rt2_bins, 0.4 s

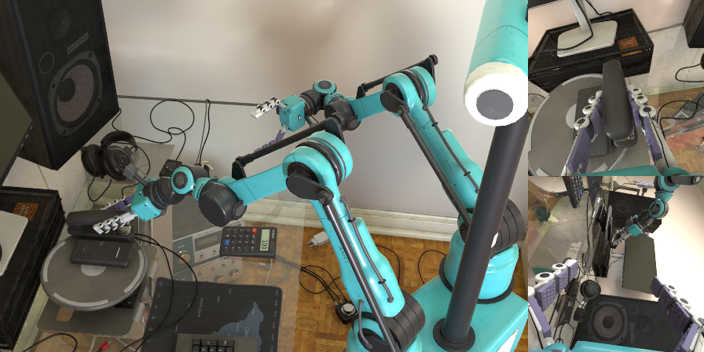R 679 -96 891, 7 100 -1, 7 1 100, 116. L 711 361 893, 64 51 -57, 63 -78 1, 37. Camera -420 972 2190, 51 -52 -69, -71 -71 0

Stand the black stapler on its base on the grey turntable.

0 128 128 128 128 128 128 0 128 127 122 128 128 128 195
